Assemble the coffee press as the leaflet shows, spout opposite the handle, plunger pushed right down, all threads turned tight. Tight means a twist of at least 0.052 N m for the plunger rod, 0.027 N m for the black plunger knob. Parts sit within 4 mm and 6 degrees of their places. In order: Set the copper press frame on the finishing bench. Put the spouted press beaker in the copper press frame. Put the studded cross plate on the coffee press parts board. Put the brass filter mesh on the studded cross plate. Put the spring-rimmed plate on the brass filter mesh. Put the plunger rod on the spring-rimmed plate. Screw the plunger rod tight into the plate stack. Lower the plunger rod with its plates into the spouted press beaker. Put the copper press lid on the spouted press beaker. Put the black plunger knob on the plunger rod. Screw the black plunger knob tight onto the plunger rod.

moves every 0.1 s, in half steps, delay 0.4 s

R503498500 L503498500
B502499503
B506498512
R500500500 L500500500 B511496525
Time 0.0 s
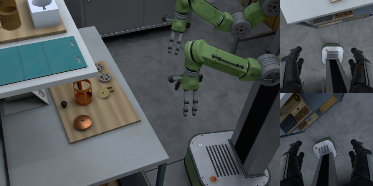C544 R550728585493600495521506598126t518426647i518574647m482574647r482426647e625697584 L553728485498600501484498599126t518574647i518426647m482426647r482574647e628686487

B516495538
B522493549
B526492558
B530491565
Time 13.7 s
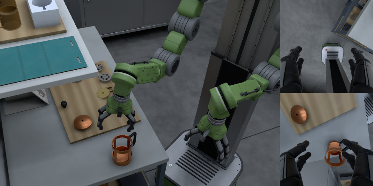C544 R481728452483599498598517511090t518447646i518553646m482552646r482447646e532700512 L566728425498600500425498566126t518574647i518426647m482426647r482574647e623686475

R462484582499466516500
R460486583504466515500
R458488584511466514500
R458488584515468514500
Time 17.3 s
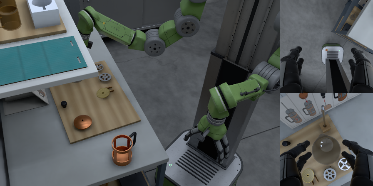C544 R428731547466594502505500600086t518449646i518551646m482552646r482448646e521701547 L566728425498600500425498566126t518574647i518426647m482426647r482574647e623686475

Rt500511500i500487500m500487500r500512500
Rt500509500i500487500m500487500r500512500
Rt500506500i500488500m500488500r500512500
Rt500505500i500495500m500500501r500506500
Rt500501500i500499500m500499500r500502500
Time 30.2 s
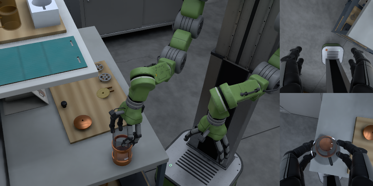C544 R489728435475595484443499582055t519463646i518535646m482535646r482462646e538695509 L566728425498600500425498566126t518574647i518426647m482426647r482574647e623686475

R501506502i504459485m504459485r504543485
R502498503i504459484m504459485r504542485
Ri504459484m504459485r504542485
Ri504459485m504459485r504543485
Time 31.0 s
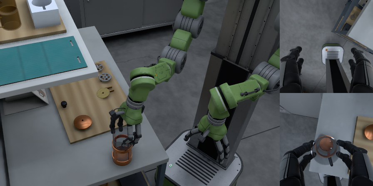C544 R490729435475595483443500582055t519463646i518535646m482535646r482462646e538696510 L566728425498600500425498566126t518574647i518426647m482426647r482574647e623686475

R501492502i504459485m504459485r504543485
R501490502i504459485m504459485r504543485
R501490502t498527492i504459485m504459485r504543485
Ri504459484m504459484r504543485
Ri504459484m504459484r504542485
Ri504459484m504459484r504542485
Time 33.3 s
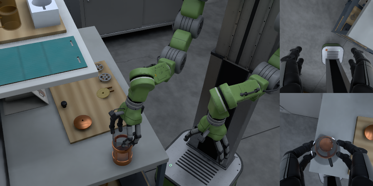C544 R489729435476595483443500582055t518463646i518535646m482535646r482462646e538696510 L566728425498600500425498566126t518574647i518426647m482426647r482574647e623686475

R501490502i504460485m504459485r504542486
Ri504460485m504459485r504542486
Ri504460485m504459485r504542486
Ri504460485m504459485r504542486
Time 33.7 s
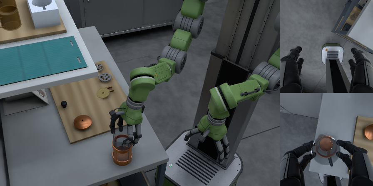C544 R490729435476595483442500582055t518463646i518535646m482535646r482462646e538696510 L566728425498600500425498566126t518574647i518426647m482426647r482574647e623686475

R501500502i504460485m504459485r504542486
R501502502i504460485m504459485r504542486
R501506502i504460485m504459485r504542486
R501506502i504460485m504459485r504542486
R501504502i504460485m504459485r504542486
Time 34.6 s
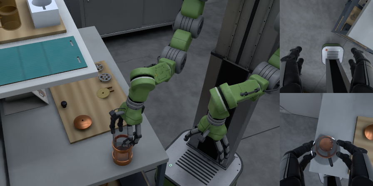C544 R490729435475595483443500582055t518463646i518535646m482536646r482462646e538696510 L566728425498600500425498566126t518574647i518426647m482426647r482574647e623686475

Ri504460485m504459485r504542486
Ri504460485m504459485r504542486
Ri504460485m504459485r504542486
Ri504460485m504459485r504542486
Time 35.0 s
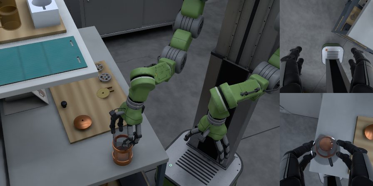C544 R490729435476595483443500582055t518463646i518535646m482535646r482462646e538696510 L566728425498600500425498566126t518574647i518426647m482426647r482574647e623686475

R502498503i504460485m504459485r504542486
R502500503503500500500i504460485m504459485r504542486
R501502502i504460485m504459485r504542486
R498502501500500497500i504460485m504459485r504542486
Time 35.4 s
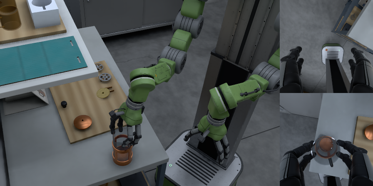C544 R490729435475595483443500582055t518463646i518535646m482535646r482462646e538696510 L566728425498600500425498566126t518574647i518426647m482426647r482574647e623686475

R500502503i504460485m504459485r504542486
R501500504497500500500i504460485m504459485r504542486
R502500503496500501500i504460485m504459485r504542486
R502502503i504460485m504459485r504542486
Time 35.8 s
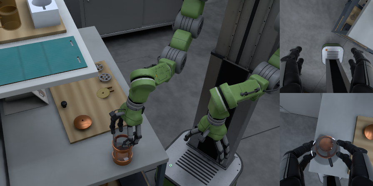C544 R489730435477596484443500582055t518463646i518535646m482535646r482462646e538696510 L566728425498600500425498566126t518574647i518426647m482426647r482574647e623686475

R502502503498500501500i504460485m504459485r504542486
R504502502500500503500i504460485m504459485r504542486
R503500500501500504500i504460485m504459485r504542486
R503500500i504460485m504459485r504542486
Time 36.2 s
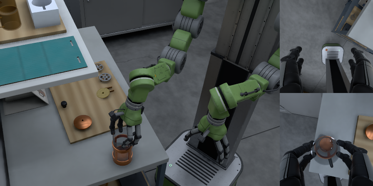C544 R490731435476595482442501582055t518463646i518535646m482535646r482462646e538697511 L566728425498600500425498566126t518574647i518426647m482426647r482574647e623686475

R501502502501500502500i504460485m504459485r504542486
R501502502503500500500i504460485m504459485r504542486
R500500500i504460485m504459485r504542486
R500500500502500499500i504460485m504459485r504542486
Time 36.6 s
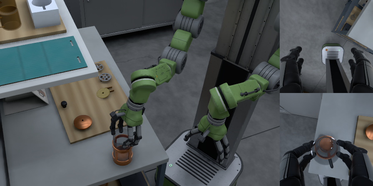C544 R490731435474595482443500582055t518463646i518535646m482535646r482462646e539697511 L566728425498600500425498566126t518574647i518426647m482426647r482574647e623686475

Ri504460485m504459485r504542486
R500502503500500497500i504460485m504459485r504542486
R500502503i504460485m504459485r504542486
R501504502499500498500i504460485m504459485r504542486
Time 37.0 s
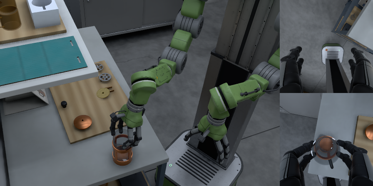C544 R490732435474595484443498582055t518463646i518535646m482535646r482462646e539697510 L566728425498600500425498566126t518574647i518426647m482426647r482574647e623686475

R502502503i504460485m504459485r504542486
R502502503498500501500i504460485m504459485r504542486
Ri504460485m504459484r504542485
Ri504460485m504459484r504542485
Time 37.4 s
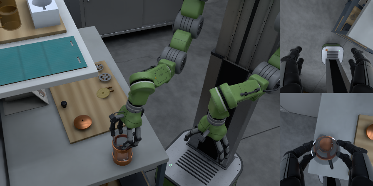C544 R490733435476596484442499582055t518463646i518535646m482536646r482462646e538697510 L566728425498600500425498566126t518574647i518426647m482426647r482574647e623686475

Ri504460485m504459485r504542486
Ri504460485m504459485r504542486
Ri504460485m504459485r504542486
Rt500526494i503464490m503461487r503537491
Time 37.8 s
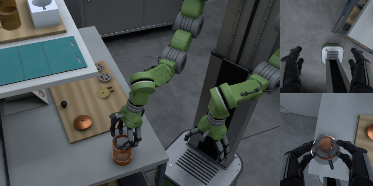C544 R490733435475595483443500582055t518463646i518535646m482535646r482462646e539697511 L566728425498600500425498566126t518574647i518426647m482426647r482574647e623686475

Rt499512500i503475496m503476496r503527496
Rt499493505i502503505m502502505r502500505
R500502503500500500500t500471503i501526504m501523504r501477503
Rt500466499i500534500m500532500r500469499
Rt501475496i500528497m500527497
R501498502t500491497i500517496m500519496r500483496
Rt500496498i500508497
Rt500498499
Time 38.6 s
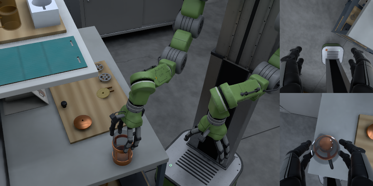C544 R490734435475595483442500582114t518432649i518562650m482561650r482438650e539697511 L566728425498600500425498566126t518574647i518426647m482426647r482574647e623686475

Ri500502499
R501490502t500509500i500497500m500496500r500504500
R500466503t500513500i500491500m500490500r500510500
R496440515497504500500t500512500i500488500m500489500r500511500
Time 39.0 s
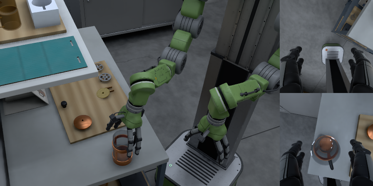C544 R490733435475595483442500582126t518426646i518573647m482574647r482426647e539697511 L566728425498600500425498566126t518574647i518426647m482426647r482574647e623686475

R491426542493510500500t500508499i500489499m500490499r500510499
R487420565490516500500t500506500i500489499m500490499r500510499
R484418578489520498500t500504500i500489500m500490500r500511500
R482420582490520497500t500504500i500488500m500489500r500512500
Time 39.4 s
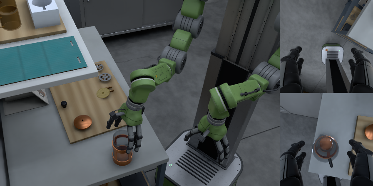C544 R489727436475595482443500582110t518438647i518564647m482564647r482436647e538696511 L566728425498600500425498566126t518574647i518426647m482426647r482574647e623686475

R478426584492520499500t500506500i500487497m500488499r500512498
R478434587492522499500t500507500i500488492m500489495r500512493
R476446594492524499500t500508500i500494495m500488489r500509492
R470464600494524499500t500508497i500496493m500494493r500505493
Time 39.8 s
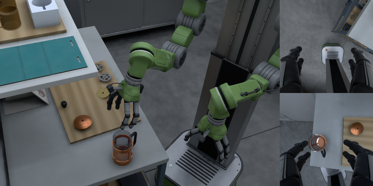C544 R486710451473594478454508589089t518445647i518550647m482552647r482449647e538694518 L566728425498600500425498566126t518574647i518426647m482426647r482574647e623686475

R467486605497524500500t500509493i500497495m500497494r500503495
R466508604500524500500t500508491
R464530602503524500500t500505493e525506549 Le499502498
R464544598504522499500t500503500i500496499m500496499r500504499
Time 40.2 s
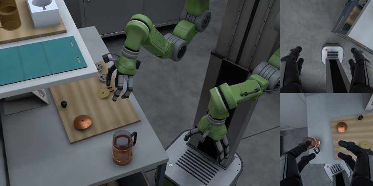C544 R480698470469592476469515594067t518455646i518538639m482536638r482463639e539691528 L566728425498600500425498566126t518574647i518426647m482426647r482574647e623686475

R466552594504520499500t500498502i500501500m500500501r500499500
R467554593504520499500t500501498i500501500m500500501r500499500
R469554591504520499500t500501497m500502501
R470552593505520496500m500501500
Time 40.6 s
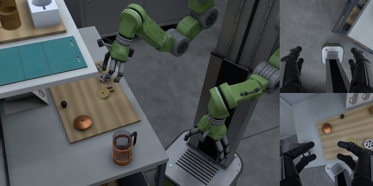C544 R472703492466592481485515598055t518463638i518535635m482535635r482465636e543693538 L566728425498600500425498566126t518574647i518426647m482426647r482574647e623686475

R471552595505520494500
R471552595504520492500
R474552595503520488500
R477552595504522485500
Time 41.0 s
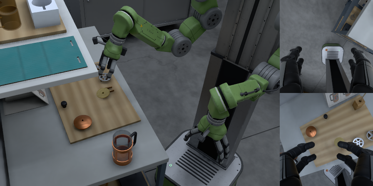C544 R465715512466593488500513599055t518464636i518536635m482536636r482464636e547698543 L566728425498600500425498566126t518574647i518426647m482426647r482574647e623686475

R477550595504522482500
R480550596503520480500
R481550597502520479500
R481550597502520479500
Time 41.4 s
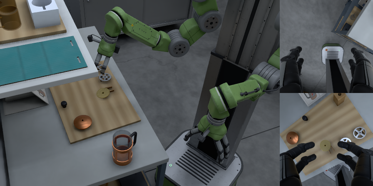C544 R459728535475597495518510598055t518464636i518536635m482536636r482464636e545700546 L566728425498600500425498566126t518574647i518426647m482426647r482574647e623686475

R481546594503520480500
R484540582504518482500
R490530560502514486500
R493516538501508492500
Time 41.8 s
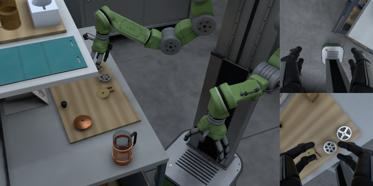C544 R455739555490600498533505594055t518464636i518536635m482536636r482464636e536699549 L566728425498600500425498566126t518574647i518426647m482426647r482574647e623686475

R499506518
hold
R503498500
hold
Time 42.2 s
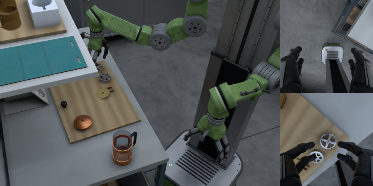C544 R452745567500600499542501591055t518464636i518536635m482536636r482464636e527697554 L565728425498600500425498566126t518574647i518426647m482426647r482574647e623686475

hold
hold
hold
hold
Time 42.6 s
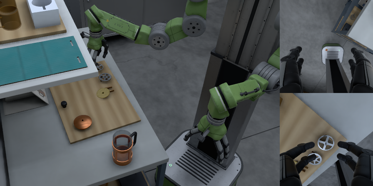C544 R452745567500600499542501591055t518464636i518536635m482536636r482464636e527697554 L566728425498600500425498566126t518574647i518426647m482426647r482574647e623686475

R504498499
hold
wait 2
R502518499502502499500
R502538499
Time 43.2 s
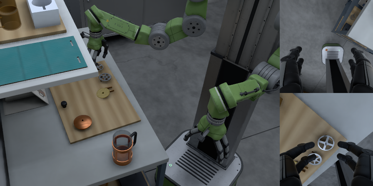C544 R452745567500600499542501591055t518464636i518536635m482536636r482464636e527697554 L566728425498600500425498566126t518574647i518426647m482426647r482574647e623686475

R502544499
R502540499
R504530499
R503518500
R503506500
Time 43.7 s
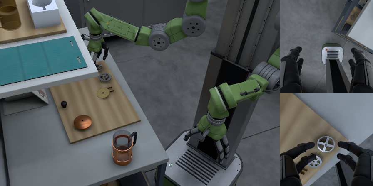C544 R452751567501600500542500591055t518464636i518536635m482536636r482464636e527699553 L566728425498600500425498566126t518574647i518426647m482426647r482574647e623686475

hold
hold
Rt500506494i500494495m500495494r500505495
Rt500511494i500489495m500489494r500511495
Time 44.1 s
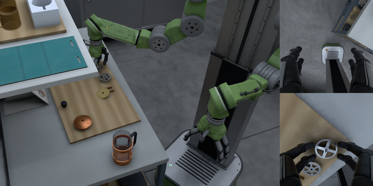C544 R452757567500600500542500591055t518464636i518536635m482536636r482464636e528701553 L566728425498600500425498566126t518574647i518426647m482426647r482574647e623686475

Rt500510496i500489496m500489496r500511496
Rt500504500i500496499m500496499r500504499
Rt500497502i500498498m500499498r500501498
Rt500500501i500494497m500495497r500505497
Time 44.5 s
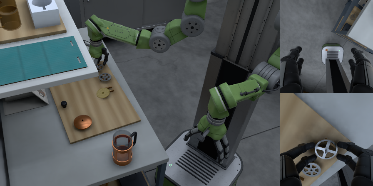C544 R452757567500600500542500591044t518470632i518530632m482530632r482470632e528701553 L566728425498600500425499566126t518574647i518426647m482426647r482574647e623686475

Rt500503500i500492496m500493497r500508496
hold
R503494500
R503486500
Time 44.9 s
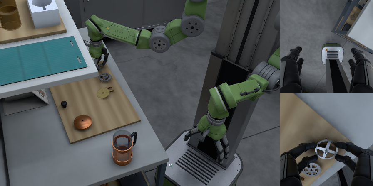C544 R452757567500600500542500591045t518469633i518530631m482529630r482469631e528701553 L566728425498600500425499566126t518574647i518426647m482426647r482574647e623686475

R502474499
R502462499
R491464482500492500500
R468478451500480500500
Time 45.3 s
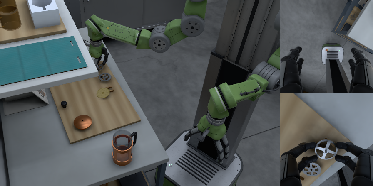C544 R452756567500600500542500591045t518469634i518530631m482529630r482469631e528700553 L566728425498600500425499566126t518574647i518426647m482426647r482574647e623686475

R447492427500472500500
R442502416500468500500
R439508413500464500500
R439508413498464501500
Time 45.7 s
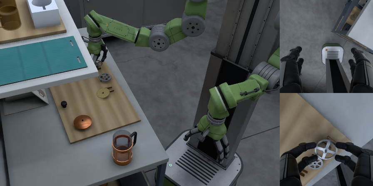C544 R449750562500600500536500593045t518469634i518530631m482529630r482469631e525698552 L566728425498600500425498566126t518574647i518426647m482426647r482574647e623686475

R440506415498464501500
R443506415500466503500
R457514433498474504500
R477532462498484504500
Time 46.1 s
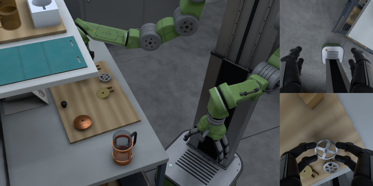C544 R436751544501600501512499599045t518469634i518530631m482529630r482469631e512693546 L565728425498600500425499566126t518574647i518426647m482426647r482574647e623686475

R492538486
R499526498
R501512502498500501500
hold
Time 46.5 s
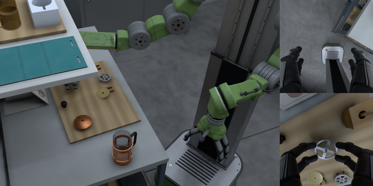C544 R426757530501600501492499600045t518469634i518530631m482529630r482469631e502688540 L566728425498600500425498566126t518574647i518426647m482426647r482574647e623686475

hold
R503502500
hold
hold
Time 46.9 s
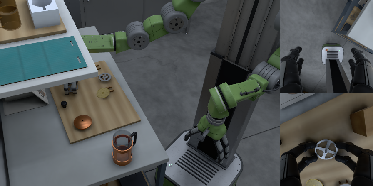C544 R425759530500600500491500600045t518469634i518530631m482529630r482469631e501688540 L566728425498600500425498566126t518574647i518426647m482426647r482574647e623686475

R503498500
hold
hold
hold
hold
